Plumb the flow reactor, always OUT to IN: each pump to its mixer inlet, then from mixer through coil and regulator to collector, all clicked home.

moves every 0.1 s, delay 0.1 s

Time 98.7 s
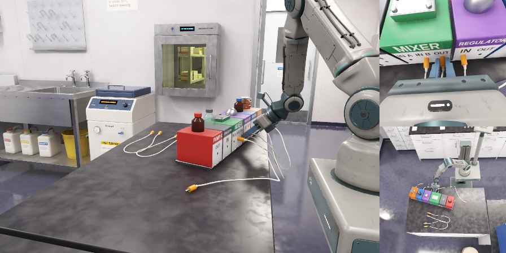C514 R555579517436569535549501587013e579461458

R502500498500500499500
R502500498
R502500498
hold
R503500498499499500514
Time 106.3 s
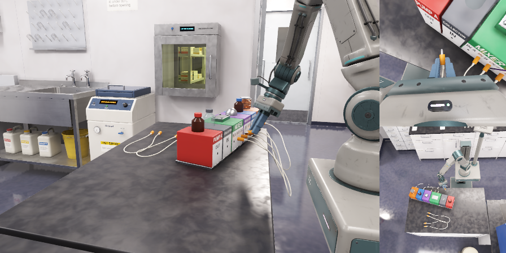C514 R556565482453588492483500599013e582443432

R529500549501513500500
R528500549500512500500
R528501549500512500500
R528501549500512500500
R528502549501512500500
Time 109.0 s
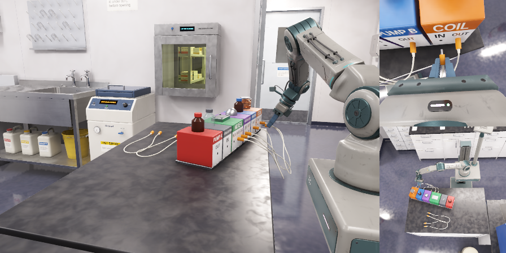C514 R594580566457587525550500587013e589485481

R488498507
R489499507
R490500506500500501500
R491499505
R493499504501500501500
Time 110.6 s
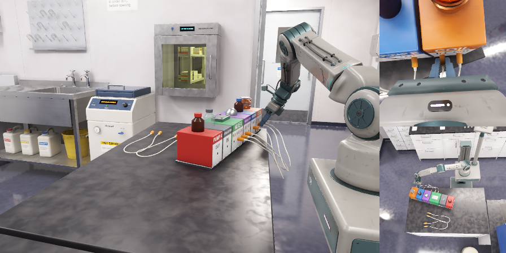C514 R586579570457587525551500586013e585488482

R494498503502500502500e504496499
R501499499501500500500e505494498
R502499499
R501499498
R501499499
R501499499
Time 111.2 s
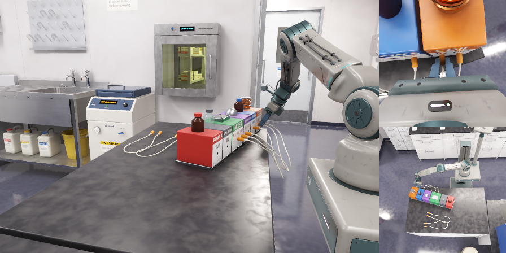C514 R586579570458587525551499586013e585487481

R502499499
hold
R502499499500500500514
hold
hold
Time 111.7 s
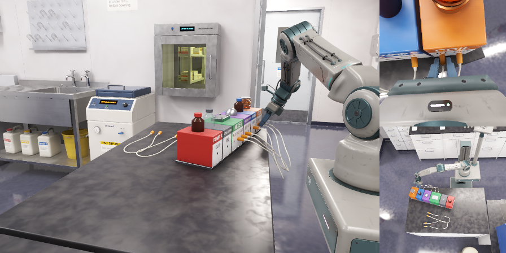C514 R587579570458587525550500586027e586487481

hold
R501498498
R505493494
R507483488500500501500
R506471481
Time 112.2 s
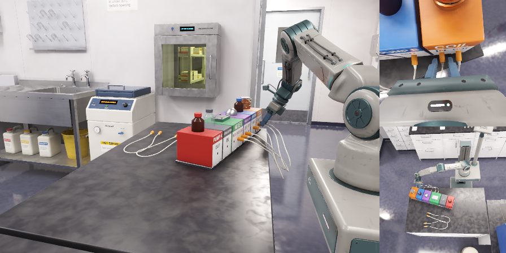C514 R588578569458587525551500586027e587486481

R496463474500501501500
R481461470500501502500
R468463470500501502500
R461466472499501502500
R456469473499501502500
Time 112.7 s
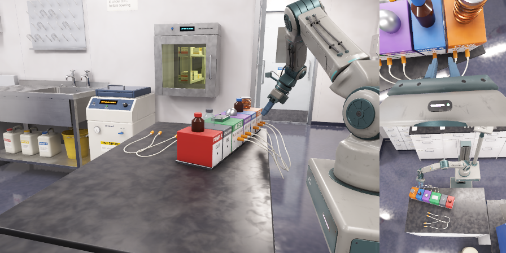C514 R583562556456586526552501585027e583469468

R453473474499502502500
R451476476499502502500
R449479477499502502500
R447482478499502501496
R445485479499502501500
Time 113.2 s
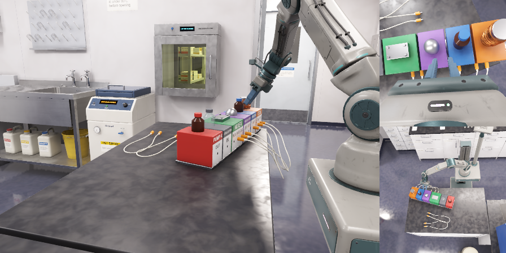C514 R560548544453584527554504584027e574457452

R444489480
R444493482499502500500e485495481
R443496483499502500500
R442499483500502500500
R442503483500502500500
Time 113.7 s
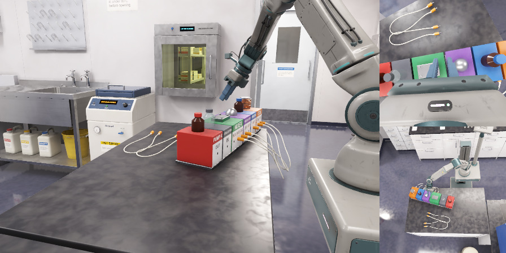C514 R532543534454585527558505582023e566453440

R442505484500503501500
R443506485501503501500
R443507485
R443509484502501501500
R443510484502502502500
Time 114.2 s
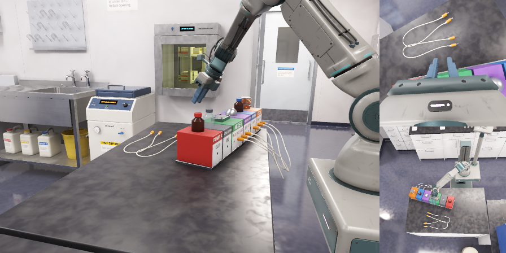C514 R503546526455584530561505579023e553457434

R444512483503502502500
R444513483503502502500e474517490
R445515483504501502500e475519490
R446516483504501503500e474521490
R446519481504501503500e473524488
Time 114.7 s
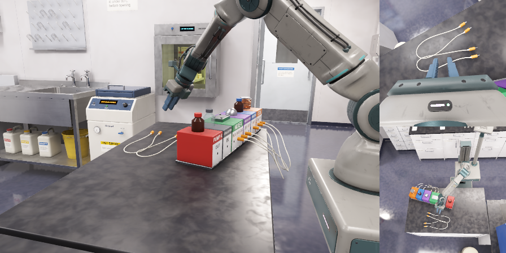C514 R475552518454581535563502578023e539465428

R446520481504501504500e473525488
R448523481504501504500e473528488
R450526481504502504500e474531488
R455529481504502503500
R462531483503501503500
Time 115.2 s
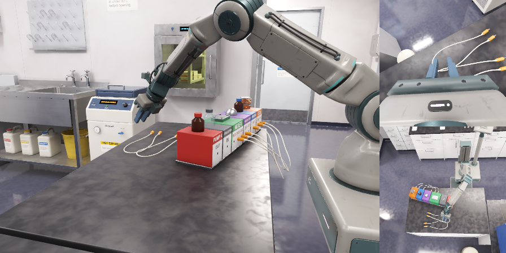C514 R448563509450576541565501576023e525479422

R473528488502500502500
R485524494501500502500
R493515497
R498507499
hold
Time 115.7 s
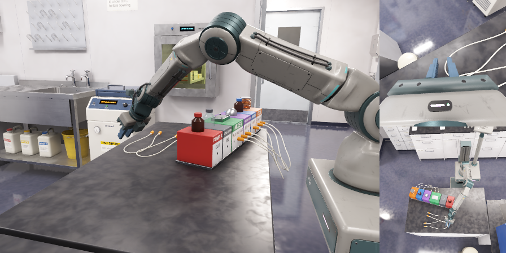C514 R436576504448573544566500576023e518491420

hold
R501505501500502500500
R502512501500505500500
R502522501500508499500
R502526502500509499500
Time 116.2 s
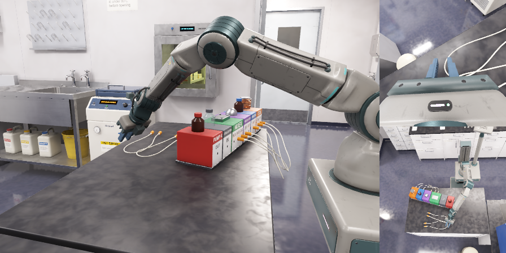C514 R436579504450573547569501573023e517493419

R502523502500507500500
R502517502500505500500
R502513501
R500512500
R500507500
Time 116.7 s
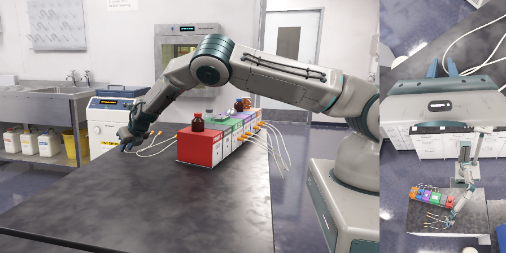C514 R437589505455573551575500566023e512504414

hold
hold
R501502500500500500478
hold
hold
hold
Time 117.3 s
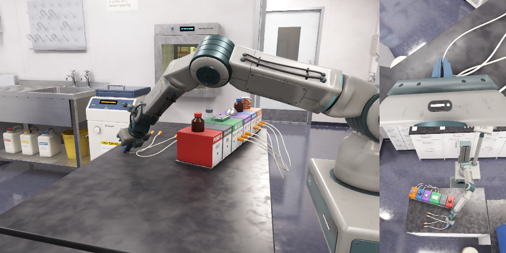C514 R437589505455573551575500566002e512504415

hold
hold
R499496500
R498490499e502493499
R498480496500499500500
R499473494501497501500
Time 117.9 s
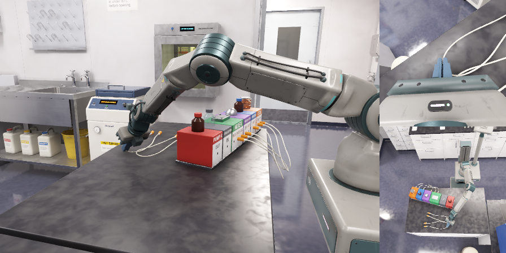C514 R437587505455573551575500566002e512503414

R498468491501495501500
R498465489501494501500
R497463486501492501500
R497460485501491502500
R497457483500489502500
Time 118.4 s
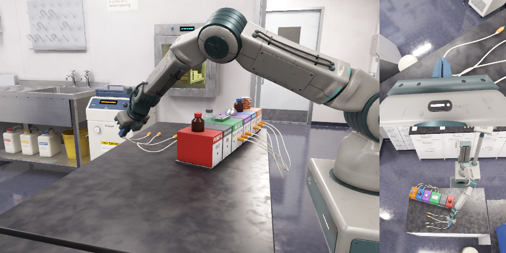C514 R436571499449571547568500574002e517490413

R497455482500487502500e526460508
R497455479501486502500e528462509
R496455477501485503500
R496458473500484502500
R495459470500484502500
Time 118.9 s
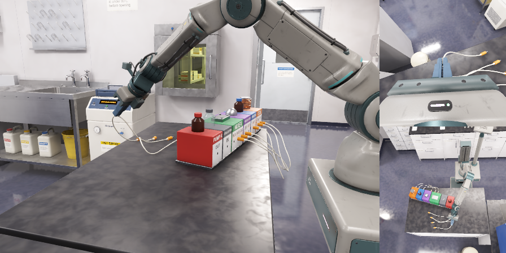C514 R434548489436568535549501587002e530471416

R494463466500483502500
R494465465500483502500
R494468463500482502500
R493471460500482502500
R493474457501483502500e514487498
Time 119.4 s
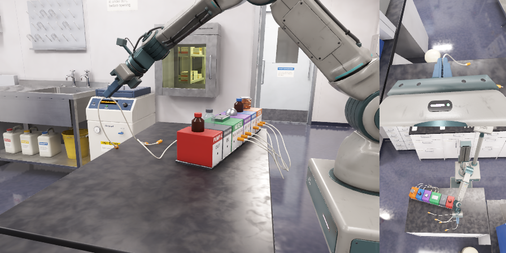C514 R431531471426566514521502598002e540460415

R493477456501484501500e512489497
R493479455500485501500e509491495
R492481455500485502500
R492484455500485502500
R493485456501486502500
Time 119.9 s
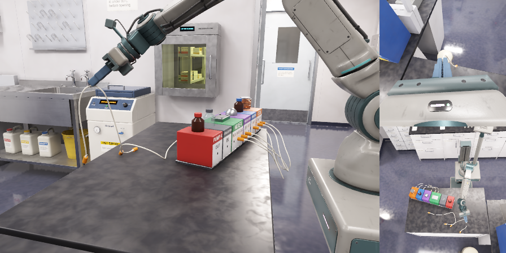C514 R427520449423564494494501600002e545455413

R494487458500487502500
R494489458500487502500
R494492459500486501500
R494493458500486501500
R495495458500486502500
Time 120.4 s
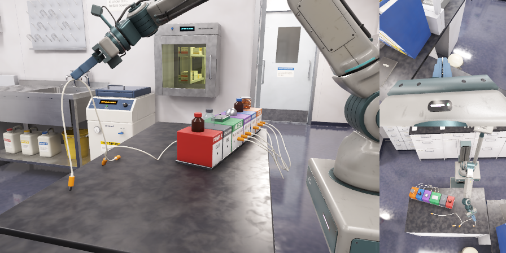C514 R424514428425562477470500596002e546454410

R495496458499486502500
R495497462499487501500
R495497467500488501500
R497498476500491501500
R499498484500494500500
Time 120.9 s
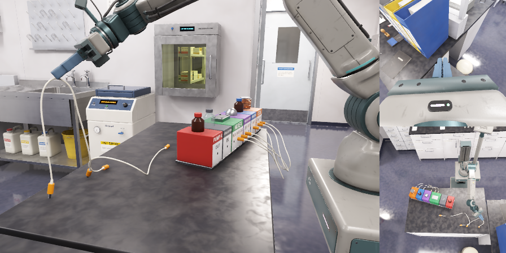C514 R421513409431560460450500587002e544455408

R499500493499497500500
hold
R500500500
hold
hold
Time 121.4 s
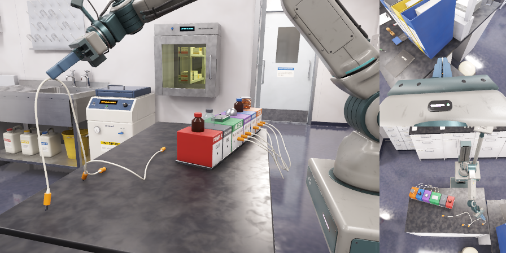C514 R421513406432560457447500585002e543456408

hold
hold
hold
hold
hold
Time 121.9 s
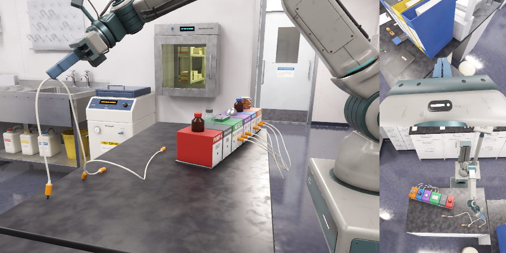C514 R421512406432560457447500585002e543456408

hold
hold
hold
hold
hold
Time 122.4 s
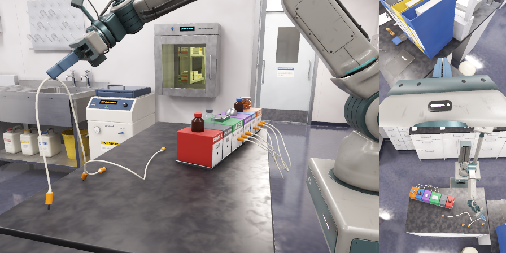C514 R421513406432560457447500585002e543456408

hold
hold
hold
hold
hold
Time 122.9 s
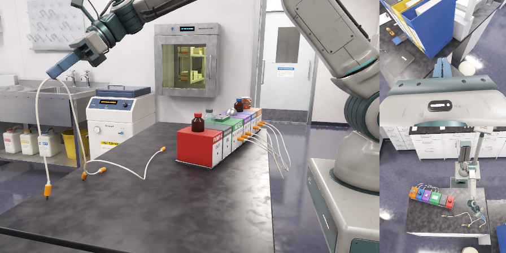C514 R421513406432560457447500585002e543456408

hold
hold
hold
hold
hold
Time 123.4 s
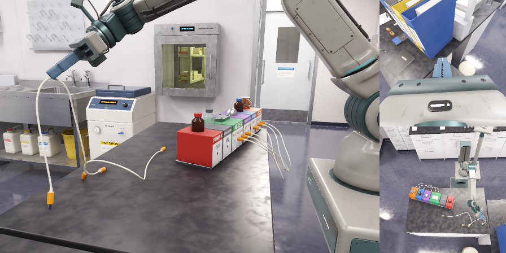C514 R421513406432560457447500585002e543456408

hold
hold
hold
hold
hold
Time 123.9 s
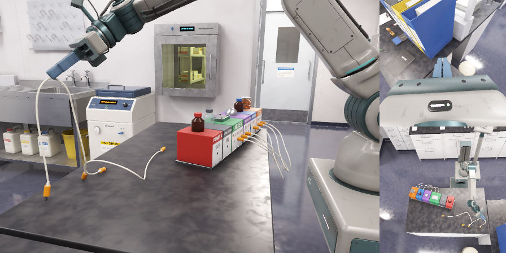C514 R421513406432560457447500585002e543456408

hold
hold
hold
hold
hold
